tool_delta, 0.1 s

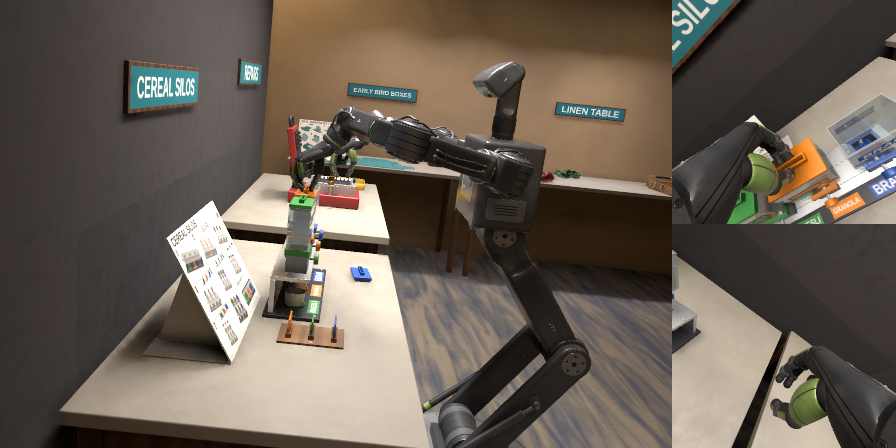R 54 310 2170, 1 100 0, -100 1 8, 22, tips 15 28 124, 24 65 125, 6 66 125, -10 40 66, -22 39 60. L -51 289 1703, 1 100 1, 100 -1 -2, 8, tips 15 -38 125, 24 -60 125, 6 -61 125, -10 -43 56, -22 -42 51. Base. Camera 605, 2 22 97, 99 -10 0

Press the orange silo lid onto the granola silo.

R500500500500500500499t500500500i500500500m500501499r500500500l500500500 L499501509499500500492t504479492i498511497m499509496r500500500l501500500 B500500500
